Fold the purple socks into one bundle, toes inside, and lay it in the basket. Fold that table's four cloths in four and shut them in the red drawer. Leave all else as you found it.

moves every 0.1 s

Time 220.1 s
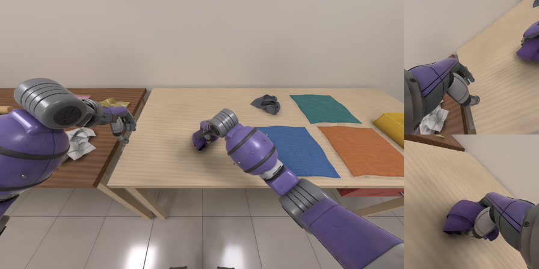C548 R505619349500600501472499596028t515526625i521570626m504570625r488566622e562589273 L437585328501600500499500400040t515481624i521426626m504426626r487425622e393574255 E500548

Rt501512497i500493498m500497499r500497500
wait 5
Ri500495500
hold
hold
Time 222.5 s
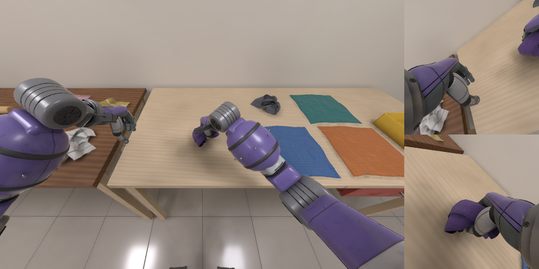C548 R505613349500600500472500596015t516534623i521564625m504564624r488561622e562587275 L437585328501600500499500400040t515481624i521426626m504426626r487425622e392574255 E500548

R502476499
R503476498500501500500
R504478498500502500500
R506479498500502500500
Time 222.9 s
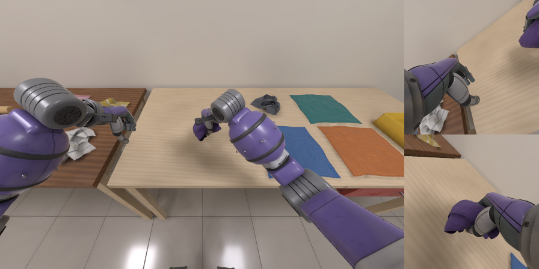C548 R506603348500600500473500596015t516534623i521564625m504564624r488561622e562585278 L437585328501600500499500400040t515481624i521426626m504426626r487425622e392574255 E500548

R509479498499502500500
R511479497499503500500
R513479497
R515481497500502499500
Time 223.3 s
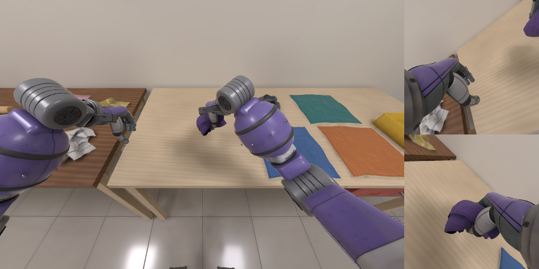C548 R510593347500600500477500597015t516534623i521564625m504564624r488561622e564582280 L437585328501600500499500400040t515481624i521426626m504426626r487425622e393574255 E500548

R517481496500502499500
R517482496500503500500
R517483496
R514487497499501500500
